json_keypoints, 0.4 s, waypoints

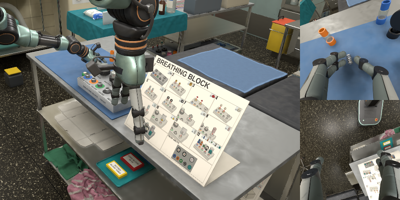R 410 -385 363, 0 0 -100, 0 100 0, 126, tips 0 -75 146, 12 74 147, -12 74 147. L 574 597 26, 71 29 -64, 15 -95 -27, 19, tips 0 18 146, 12 -18 147, -12 -17 147. Base. Camera 242 -923 736, 32 80 -51, 94 -34 6
{"right": {"points": [410.1, -385.5, 482.6, 409.9, -458.5, 362.6, 409.9, -312.4, 362.7], "thumb": [0.0, -74.9, 145.6], "index": [11.5, 73.7, 146.7], "middle": [-11.5, 73.7, 146.7]}, "left": {"points": [488.9, 561.3, 102.9, 577.0, 578.3, 20.9, 571.1, 615.1, 31.2], "thumb": [0.0, 18.3, 145.6], "index": [11.5, -17.5, 146.8], "middle": [-11.5, -17.3, 146.8]}, "base": [0.0, 0.0, 0.000]}

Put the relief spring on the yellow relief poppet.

{"right": {"points": [410.5, -384.9, 482.7, 410.4, -458.0, 362.7, 410.4, -311.9, 362.6], "index": [11.5, 73.6, 146.8], "middle": [-11.5, 73.6, 146.8]}, "left": {"points": [488.9, 562.0, 101.4, 575.9, 584.0, 20.4, 571.5, 611.0, 28.0], "thumb": [0.0, 14.4, 145.5], "index": [11.5, -12.5, 146.8], "middle": [-11.5, -12.3, 146.8]}, "base": [0.1, 0.0, 0.000]}
